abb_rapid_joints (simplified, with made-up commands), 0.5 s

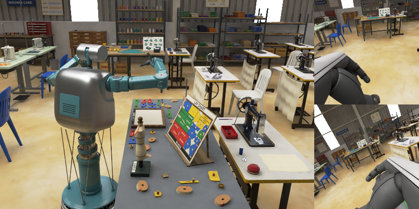R joints 105 62 -79 102 112 -32 57, 576 -158 400, 3 93 -37, 100 -1 6, 47, tips 15 4 125, 15 89 126, 6 43 74. L joints 51 63 -14 123 47 -93 91, 538 371 283, 45 -34 -82, -64 -76 -3, 18, tips 15 -24 124, 15 -70 125, 7 -43 74. Torso joints 258. Base. Camera -1410 -1343 854, 83 44 -33, 47 -88 1
T_ROB_R: MoveAbsJ [105.5,62.5,-79.1,102.0,112.5,-31.6,57.3], v10, fine, tool0;
T_ROB_R: g_MoveTo 46.7;
T_ROB_R: Set_thumb [15.3,4.2,124.6];
T_ROB_R: Set_index [15.3,88.6,125.6];
T_ROB_R: Set_middle [6.2,43.2,73.7];
T_ROB_L: MoveAbsJ [51.0,63.2,-13.7,122.9,46.9,-93.3,91.3], v10, fine, tool0;
T_ROB_L: g_MoveTo 17.9;
T_ROB_L: Set_thumb [15.4,-24.0,123.9];
T_ROB_L: Set_index [15.2,-70.2,125.2];
T_ROB_L: Set_middle [6.5,-43.5,73.9];
Set_torso [258.3];
Set_base [0.0,0.0,0.0];

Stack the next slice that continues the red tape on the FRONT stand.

T_ROB_R: MoveAbsJ [105.0,62.1,-78.5,101.7,115.2,-33.2,58.3], v20, fine, tool0;
T_ROB_R: g_MoveTo 46.8;
T_ROB_R: Set_thumb [15.3,5.0,124.6];
T_ROB_R: Set_index [15.3,88.4,125.6];
T_ROB_R: Set_middle [6.2,43.3,73.6];
T_ROB_L: Set_index [15.1,-70.1,125.2];
T_ROB_L: Set_middle [6.5,-43.6,74.1];
Set_base [-0.1,0.0,0.0];
